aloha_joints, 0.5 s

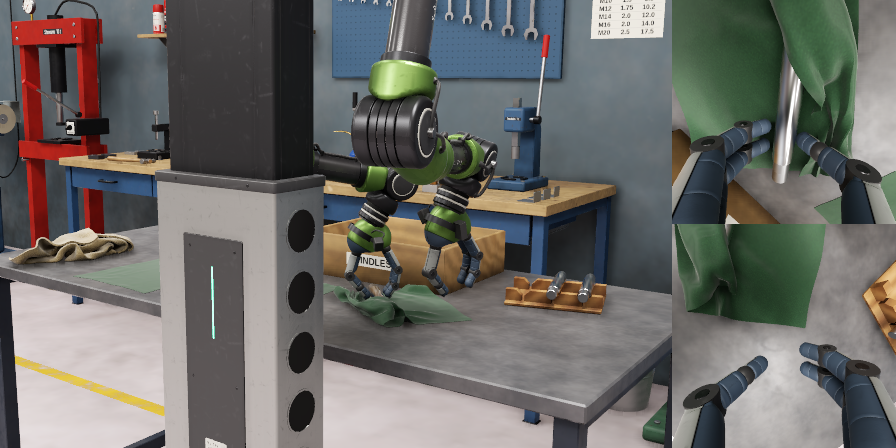R joints -9 -28 114 17 -105 30, 276 -163 87, 28 0 -96, 89 -36 26, 34, tips 0 -26 145, 12 25 147, -12 25 147. L joints -32 -2 81 -8 -110 -14, 352 60 21, 10 -10 -99, -68 71 -14, 27, tips 0 22 144, 12 -22 146, -12 -22 146. Torso joints 839. Base. Camera -1058 -889 458, 79 59 -17, 60 -80 0
[-0.566, -0.038, 1.414, -0.137, -1.914, -0.250, 0.21, 0.000, 0.022, 0.144, 0.012, -0.022, 0.146, -0.012, -0.022, 0.146, -0.166, -0.482, 1.982, 0.302, -1.825, 0.529, 0.27, 0.000, -0.026, 0.145, 0.012, 0.025, 0.147, -0.012, 0.025, 0.147, 0.839, 0.000, 0.000, 0.000]

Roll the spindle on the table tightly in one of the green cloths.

[-0.584, -0.045, 1.443, -0.128, -1.938, -0.234, 0.25, 0.000, 0.025, 0.145, 0.012, -0.023, 0.146, -0.012, -0.023, 0.146, -0.166, -0.482, 1.982, 0.302, -1.825, 0.529, 0.27, 0.000, -0.026, 0.145, 0.012, 0.025, 0.147, -0.012, 0.025, 0.147, 0.839, 0.000, 0.000, 0.000]
